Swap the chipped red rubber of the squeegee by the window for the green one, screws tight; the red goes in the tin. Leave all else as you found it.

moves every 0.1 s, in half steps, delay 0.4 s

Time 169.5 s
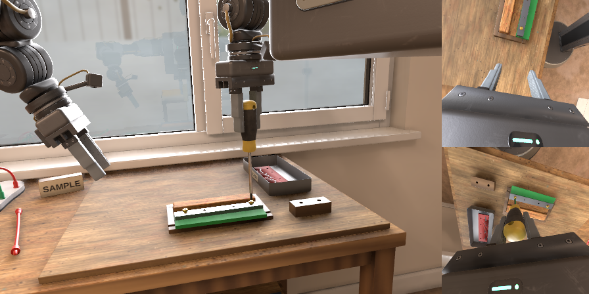C513 R512526403500600500428500431033e558422426 L445540388547588510521500402056e415458322

R501498497500410500500
R502498495500410500500
R502500495500410500500
R502500496500410500500
R503500498500410500500e500498500
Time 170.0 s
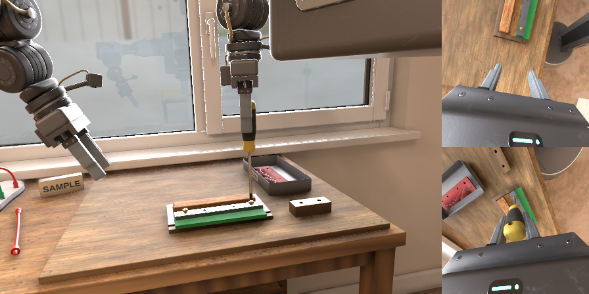C513 R512526402500600500500500400033e556417423 L445540388547588510521500402056e415457322

R503500498500410500500
R503502498500410500500
R503500498500410500500e500502500
R504500500500408500500
R504502500500414500500
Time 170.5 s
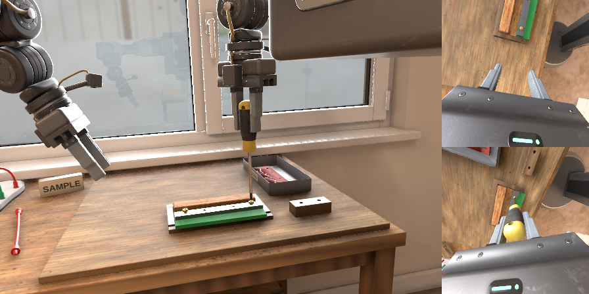C513 R513526401500600500572500431033e555415421 L445540388547588510521500402056e415457322

R503508501500444500500
R502512499500484500500
R497508499500534500500
R497508499500570500500
R497506502498590501500
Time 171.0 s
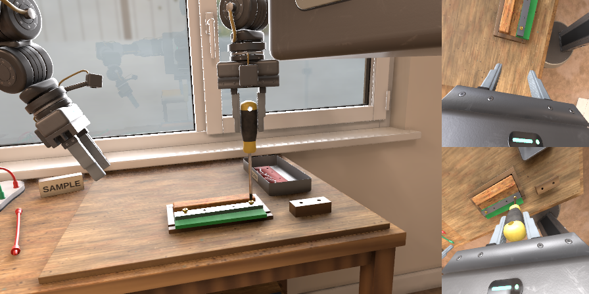C513 R513526401500600500600500504033e555414420 L445540388547588510521500402056e415457322

R497506502498592501500
R497506502500594500500
R498506501500592500500
R498506504500594500500
R498506504498592501500
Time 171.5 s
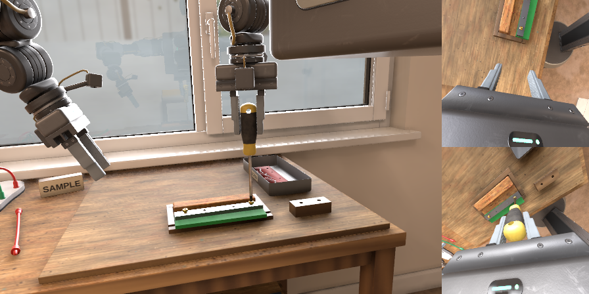C513 R513527401500600500596500474033e555417422 L445540388547588510521500402056e415457322

R500506504498594501500
R500506504500592500500e506518510
R499506503500592500500
R500506504500594500500
R502506503500594500500
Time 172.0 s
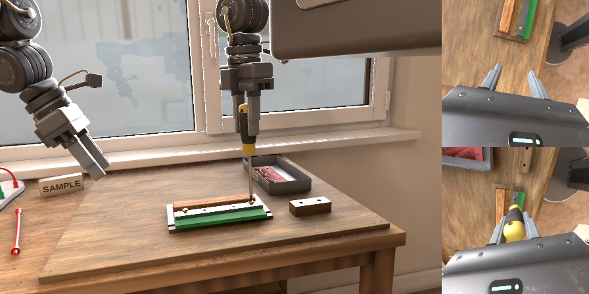C513 R512527401500600500546500411033e557422425 L445540388547588510521500402056e415457322

R502506503500594500500e506518510
R502506503500592500500
R502506503500592500500
R504506502500592500500
R504506502500594500500e507512508
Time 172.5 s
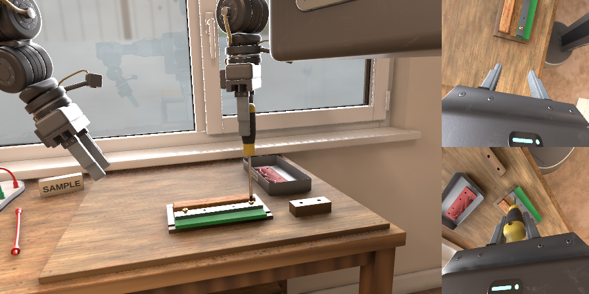C513 R512528402500600500467500406033e558427428 L445540388547588510521500402056e415458322

R504506502500594500500e505504504
R505506502500596500500
R504506500500594500500
R504506500500592500500e504516507
R504506500500594500500
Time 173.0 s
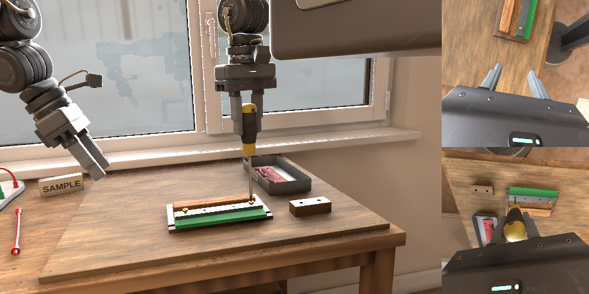C513 R513528403500600500409500459033e560430430 L445540388547588510521500402056e415458322

R504506500500594500500
R503506498500594500500
R503506498499594498500e501502502
R503506498500594500500e498490497
R502506496500592500500
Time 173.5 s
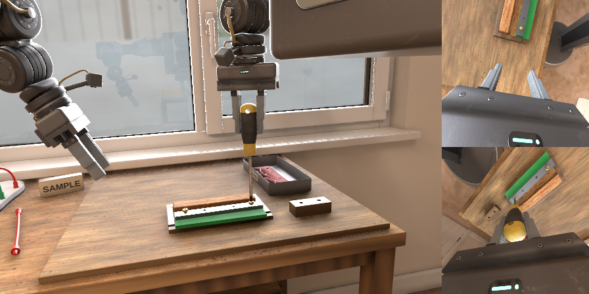C513 R514528403500600500408500539033e561433431 L445540388547588510521500402056e415457322

R502506496500594500500
R501506497499588498500e500516504
R502506499498558501500
hold
R502506499500506500500
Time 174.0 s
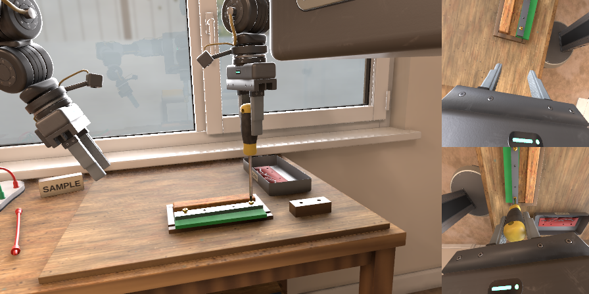C513 R514528402500600500466500594033e561433431 L445540388547588510521500402056e415458322

hold
hold
R500496500499496498500
R501490502500486500500
R499488503500456500500
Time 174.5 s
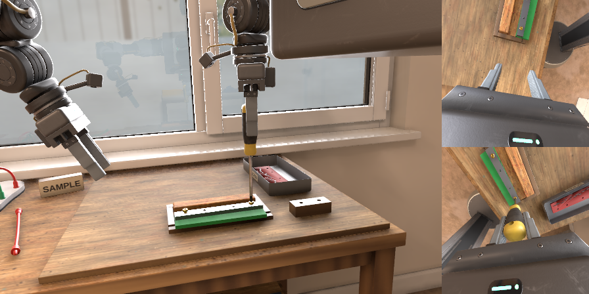C513 R515528402500600500507500600033e562435432 L445540388547588510521500402056e415457322

R499494503500424500500
R499498503500408500500e500478496
R498498504500404500500
R498498504500404500500
R497500502500402500500
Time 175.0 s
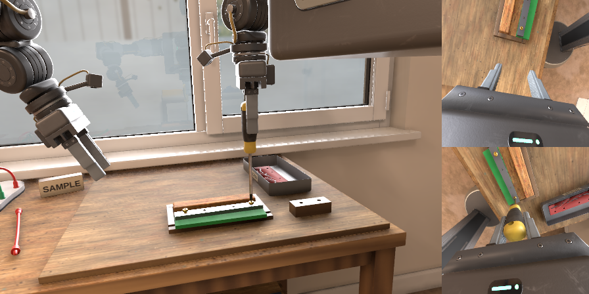C513 R514526402500600500493500600033e562434432 L445540388547588510521500402056e415457322

R498500501500402500500
R498498501500404500500e495480491
R496498500500404500500
R496498500500402500500
R496500498498402501500
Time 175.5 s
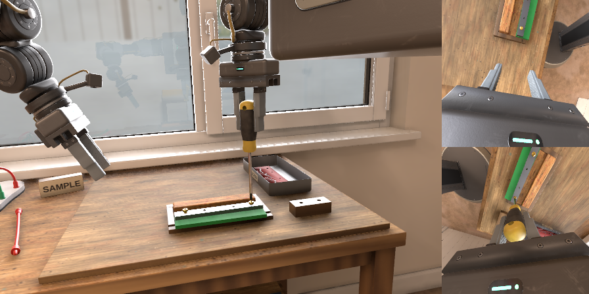C513 R514526403500600500420500560033e561430430 L445540388547588510521500402056e415457322

R497500499498404501500e495482491
R497500499501404502500
R499498498501404502500
R497500495500402500500
R498498497500402500500e491480484
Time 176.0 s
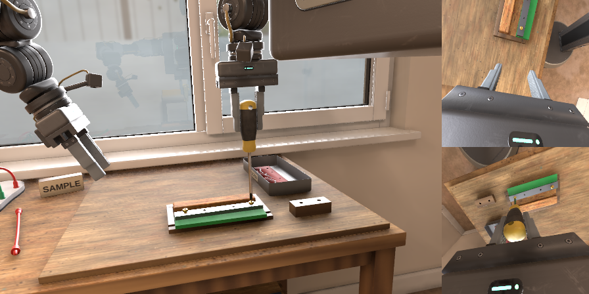C513 R513526403500600500403500477033e560426428 L445540388547588510521500402056e415457322

R498498497500404500500
R500498496500402500500
R502500495500404500500
R502500496500404500500e493482488
R501500497498402501500
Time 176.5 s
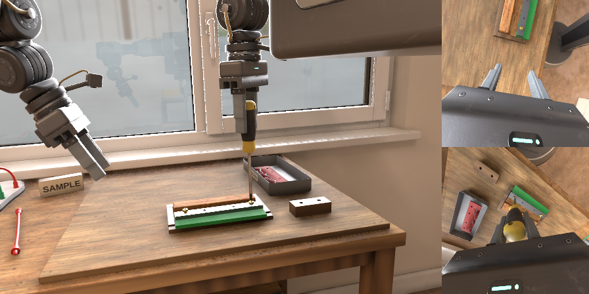C513 R512526402500600500454500411033e558421425 L445540388547588510521500402056e415458322

R501498497500402500500
R502500496500404500500
R505500497500402500500
R506500499500402500500e503498501
R503500498500402500500
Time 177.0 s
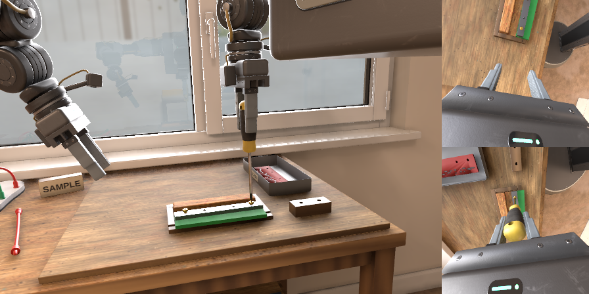C513 R512526401500600500539500408033e556417422 L445540388547588510521500402056e415457322

R504502500500402500500e501502502
R504502500500410500500e504508507
R502508499500444500500
R500512500500484500500
R498508501500534500500
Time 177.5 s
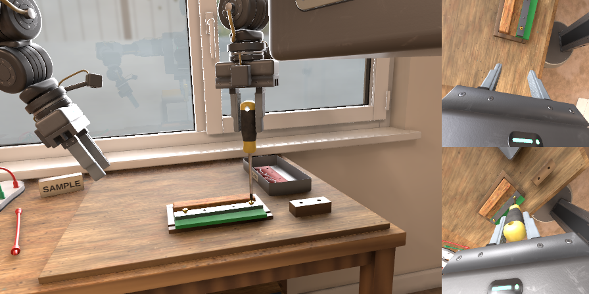C513 R513526401500600500596500470033e555415421 L445540388547588510521500402056e415458322

R497508499500574500500
R497506502500596500500
R498506501500600500500
R497506502500600500500
R499506503500600500500e504518511
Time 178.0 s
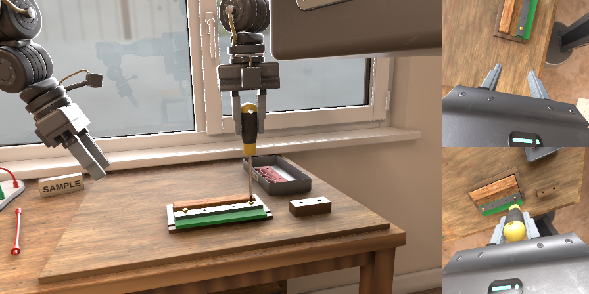C513 R513527401500600500600500503033e555417422 L445540388547588510521500402056e415457322

R499506503498598501500
R499506503500600500500
R499506503500600500500
R500506504500598500500
R500506504500600500500e506518510
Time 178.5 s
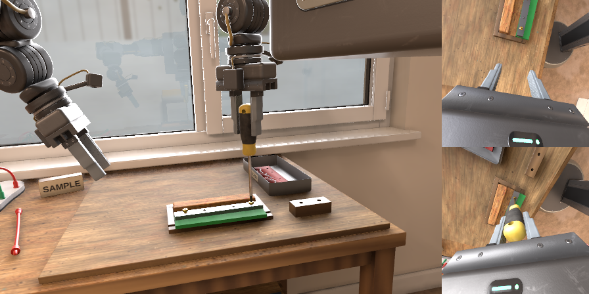C513 R512528401500600500568500426033e556422425 L445540388547588510521500402056e415457322

R500506504500600500500
R502506503500600500500
R502506503500600500500
R503506505498600501500
R505506504500602500500e506510506
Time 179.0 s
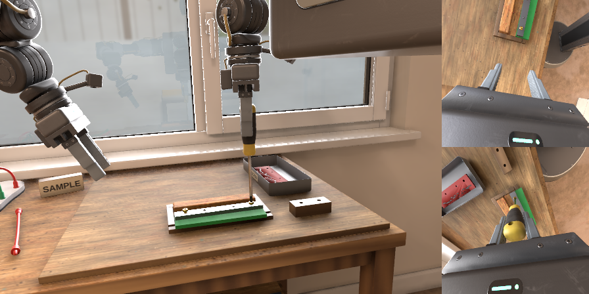C513 R512528402500600500487500401033e558426427 L445540388547588510521500402056e415457322

R504506502500600500500
R504506500500600500500e506508506
R504506500500600500500
R504506500500600500500
R504506500500600500500
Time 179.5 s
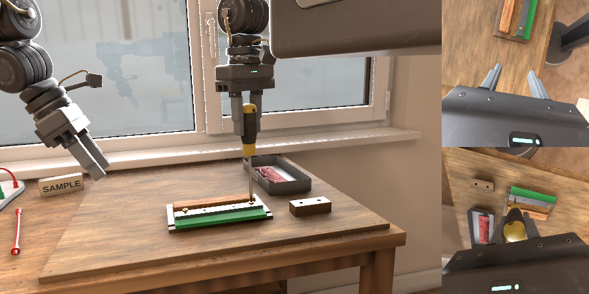C513 R513528403500600500415500447033e560431430 L445540388547588510521500402056e415457322

R504506500500600500500
R504506500500598500500e500502500
R503506498500600500500e498488497
R503506498500600500500
R501506497500600500500
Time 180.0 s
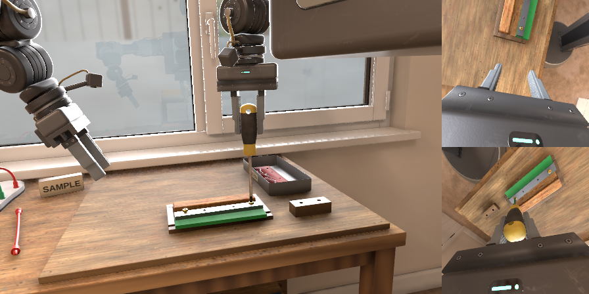C513 R514528403500600500405500532033e561434431 L445540388547588510521500402056e415457322

R501506497500600500500e498510501
R501506497498594501500
R502506499500560500500
hold
hold
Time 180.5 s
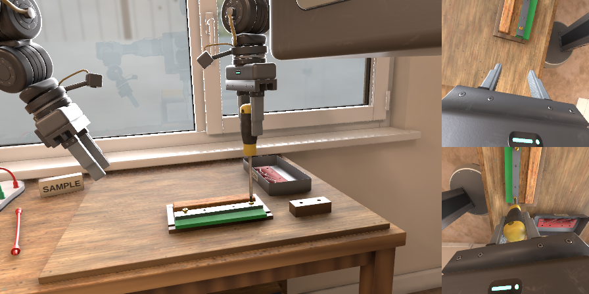C513 R514528402500600500463500593033e561434432 L445540388547588510521500402056e415458322

hold
R500496500500496500500e503490501
R501490502500486500500e504482500
R501488502500456500500e500482496
R501494502500424500500e501484497
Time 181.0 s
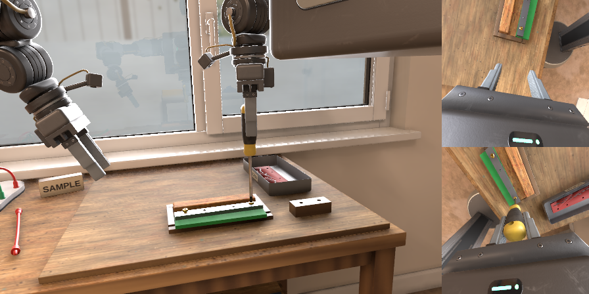C513 R514528402500600500507500600033e561435432 L445540388547588510521500402056e415457322

R499498503500408500500
R498500504500406500500
R497500502500404500500e496482493
R497498502500404500500
R498498501500404500500
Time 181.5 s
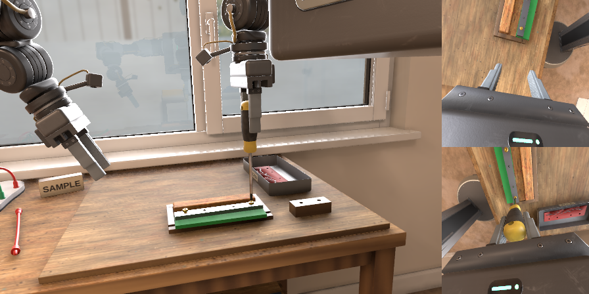C513 R515526402500600500468500595033e562432431 L445540388547588510521500402056e415457322

R498498501501404502500e496482493
R497500502499402503500
R496500500500402500500
R497500499500404500500
R496498498500402500500e493478488
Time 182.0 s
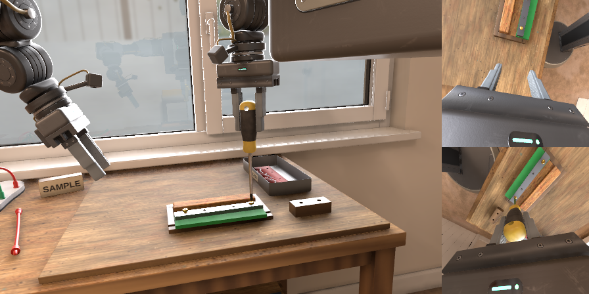C513 R514526403500600500407500538033e561428430 L445540388547588510521500402056e415458322

R496498498500402500500
R498498497500404500500
R498498497500404500500
R499500498500402500500e492480486
R501500497500404500500
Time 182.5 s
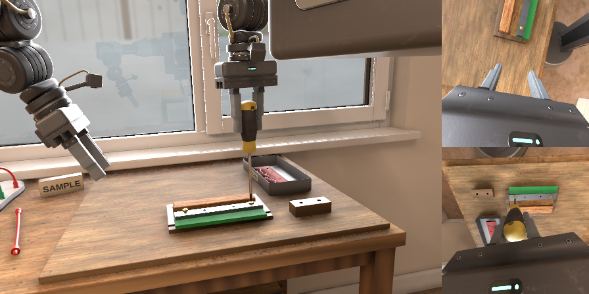C513 R513526403500600500412500453033e559424427 L445540388547588510521500402056e415457322

R500498496500404500500
R500498496500404500500
R500500496498404501500e493482488
R501500497498404501500
R502500496500402500500
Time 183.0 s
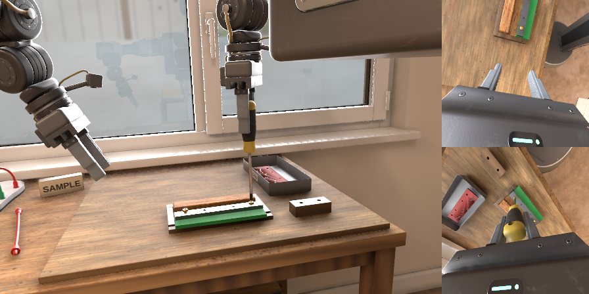C513 R512526402500600500479500402033e557420424 L445540388547588510521500402056e415458322

R502500496500402500500
R503498498500404500500e504500502
R503500498500402500500
R506502499500404500500
R504502500500404500500e503504505
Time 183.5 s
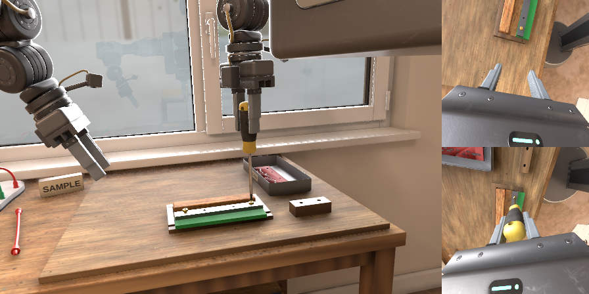C513 R513527401500600500561500421033e555415421 L445540388547588510521500402056e415457322

R504502500500410500500
R502508499500442500500
R500510500500484500500
R499508498500534500500
R498506501500574500500
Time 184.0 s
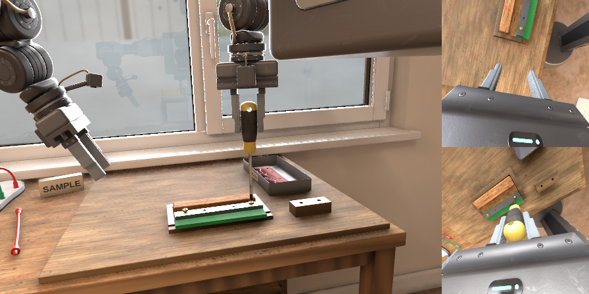C513 R513527401500600500600500496033e555415421 L445540388547588510521500402056e415457322

R498506501500594500500
R497506502498600501500
R497506502500600500500
R497506502500600500500e503520510
R499506503500600500500
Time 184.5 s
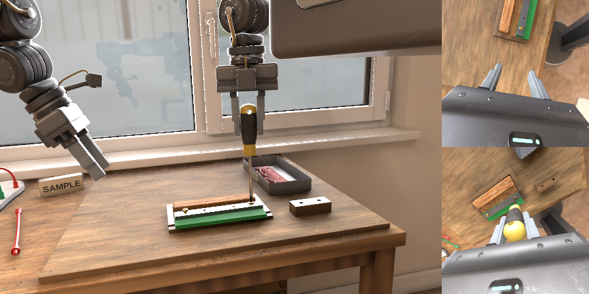C513 R513528401500600500598500480033e555418422 L445540388547588510521500402056e415457322

R499506503500600500500
R500506504500598500500
R500506504500600500500e507520512
R500506504500600500500
R502506503500600500500
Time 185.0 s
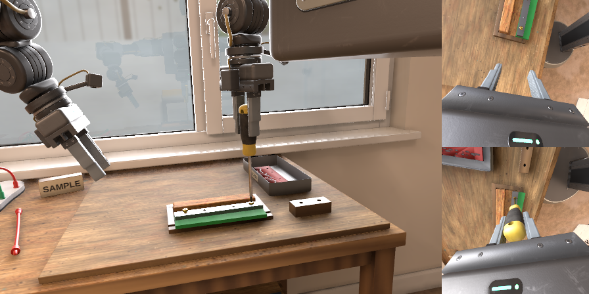C513 R512528401500600500547500411033e556422425 L445540388547588510521500402056e415458322

R502506503500600500500
R502506503500600500500e506518510
R502506503500600500500
R504506502500600500500
R504506502500600500500e506510506
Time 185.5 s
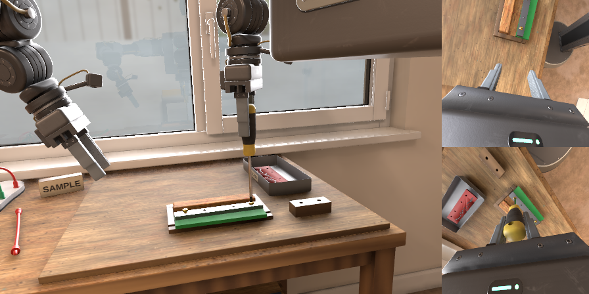C513 R512528402500600500462500408033e558427428 L445540388547588510521500402056e415458322

R504506502500600500500
R505506502500602500500
R504506500500600500500e508516509
R504506500500600500500
R504506500500600500500
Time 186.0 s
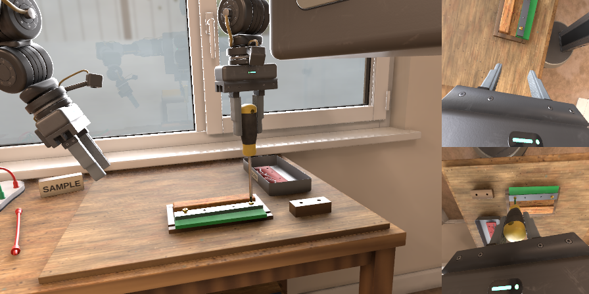C513 R513528403500600500405500470033e560431430 L445540388547588510521500402056e415458322

R503506498500600500500
R503506498500600500500e500498500
R503506498500600500500e499490498
R502506496500600500500
R501506497500600500500
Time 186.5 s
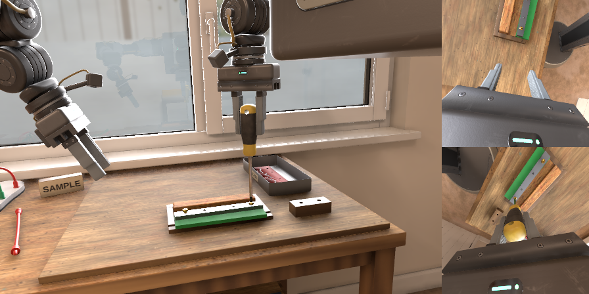C513 R514528403500600500416500555033e561434431 L445540388547588510521500402056e415458322

R501506497498594501500e501508502
R502506499498562501500
hold
R500504500500506500500
hold
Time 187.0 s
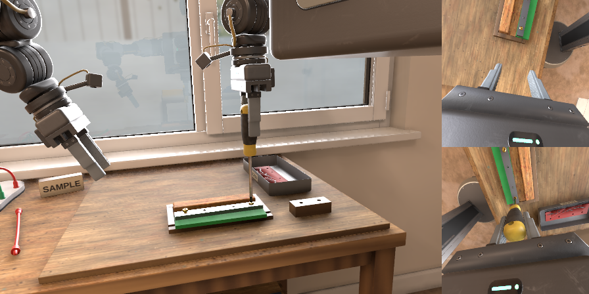C513 R514528402500600500488500599033e561435432 L445540388547588510521500402056e415457322

hold
R500496500500496500500
R500488500500486500500
R501488502500452500500
R499494503500418500500e500478496
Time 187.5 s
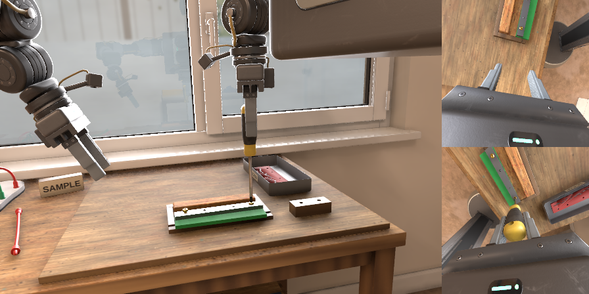C513 R514528402500600500507500600033e562435432 L445540388547588510521500402056e415457322

R499498503500400500500
R498500504500396500500
R498500504500394500500e496482493
R497500502501396502500
R497498502501396502500
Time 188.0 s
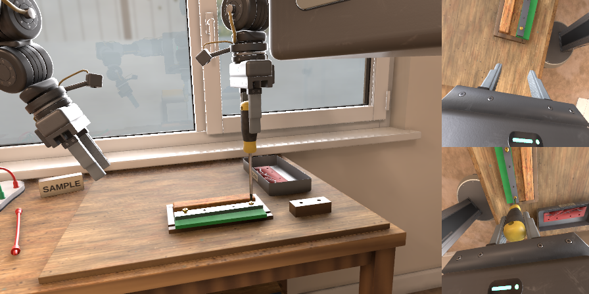C513 R514526402500600500466500594033e562432431 L445540388547588510521500402056e415457322

R498498501500396500500e494480490
R497498499500394500500
R497500499500396500500
R495500498500396500500e491482489
R497500499500396500500
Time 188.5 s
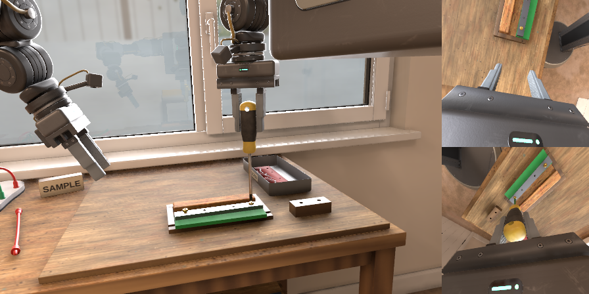C513 R514527403500600500404500529033e560428429 L445540388547588510521500402056e415457322

R498498497500396500500
R498498497500396500500e492480486
R498498497500394500500
R500500496498394501500
R500500496498394501500e492480486
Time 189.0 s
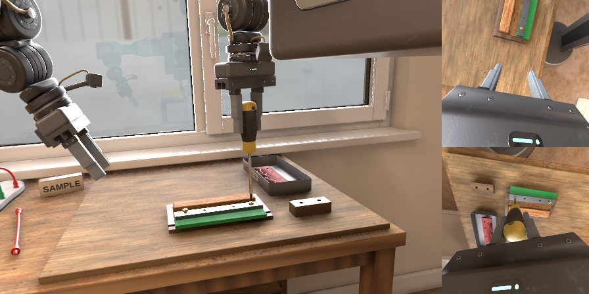C513 R513527403500600500420500440033e558423426 L445540388547588510521500402056e415457322

R500500496500396500500
R501498497500396500500
R502498496500396500500
R502500496500394500500e499498498
R502500496500396500500
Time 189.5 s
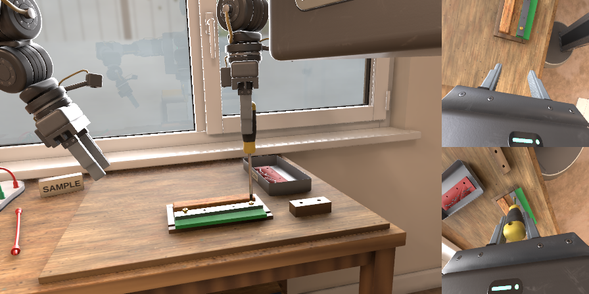C513 R512527402500600500502500400033e556418423 L445540388547588510521500402056e415457322

R503502498498396501500
R504500500498396501500e505502504
R506502499500396500500
R504504500500404500500
R502506499500438500500
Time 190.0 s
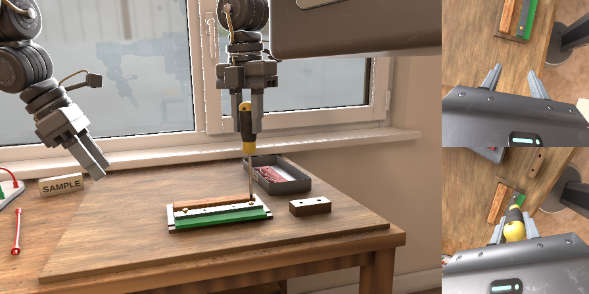C513 R513527401500600500576500435033e555416421 L445540388547588510521500402056e415457322

R500510500500482500500
R499508498500536500500
R497506499500580500500
R497506502500602500500
R497506502500608500500
